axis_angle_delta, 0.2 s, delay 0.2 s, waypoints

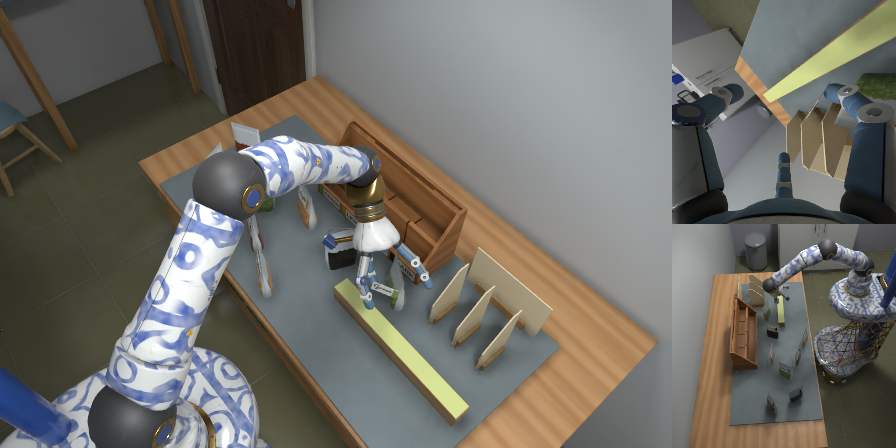R 537 -33 196, -24 -58 -78, 93 11 -36, 116, tips 0 -58 146, 50 29 147, -71 42 146. Base. Camera 117 -352 1078, 41 45 -79, 74 -67 0

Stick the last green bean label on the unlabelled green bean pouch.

position: 1.6 3.0 0.9; rotation: 0.02 -0.25 -0.97 9.6; gripper: 11.5; thumb: 0.0 -0.1 0.0; index: -0.2 -0.1 0.0; middle: 0.0 0.0 0.0
base: 0.0 0.0 0.0
